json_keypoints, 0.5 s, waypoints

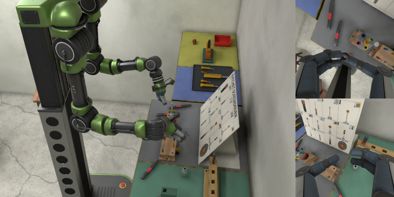R 520 -200 1102, 70 32 -64, 42 -91 0, 23, tips 0 -21 130, 12 20 130, -12 20 130. L 419 125 1027, 12 19 -97, 32 -93 -15, 11, tips 0 15 128, 12 -14 131, -12 -12 131. Base. Camera 424 -1361 2223, -4 78 -62, 100 4 -2
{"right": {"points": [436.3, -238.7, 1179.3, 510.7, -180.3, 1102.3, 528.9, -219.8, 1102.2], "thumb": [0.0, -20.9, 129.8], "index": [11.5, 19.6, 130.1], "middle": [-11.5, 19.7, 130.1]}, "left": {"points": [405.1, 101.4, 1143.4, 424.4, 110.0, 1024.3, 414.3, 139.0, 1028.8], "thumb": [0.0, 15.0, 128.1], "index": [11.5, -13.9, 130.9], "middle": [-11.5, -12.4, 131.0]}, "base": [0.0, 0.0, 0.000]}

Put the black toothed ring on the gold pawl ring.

{"right": {"points": [437.1, -239.2, 1178.8, 511.5, -180.8, 1101.8, 529.6, -220.3, 1101.7], "thumb": [0.0, -20.9, 129.9], "index": [11.5, 19.7, 130.0], "middle": [-11.5, 19.8, 130.0]}, "left": {"points": [478.2, 53.4, 1172.9, 472.6, 76.5, 1054.9, 469.4, 95.4, 1060.4], "thumb": [0.0, 13.6, 127.3], "index": [11.5, -11.0, 129.4], "middle": [-11.5, -9.7, 129.7]}, "base": [0.1, -0.2, 0.000]}
